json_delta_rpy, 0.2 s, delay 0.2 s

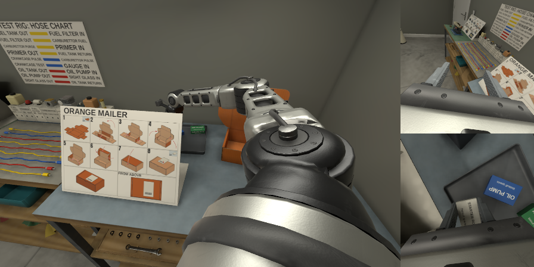R 498 -536 922, 34 4 -94, 12 -99 0, 43. L 503 33 1212, 93 -16 -34, -17 -99 1, 80. Base. Head -62 36. Camera 81 -77 1369, 38 -72 -58, -88 -47 0

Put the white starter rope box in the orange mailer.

{"right": {"position": {"x": -27.9, "y": -11.2, "z": 23.8}, "rotation": {"roll": 0.0, "pitch": 0.0, "yaw": 0.3}, "grip": 0.33}}
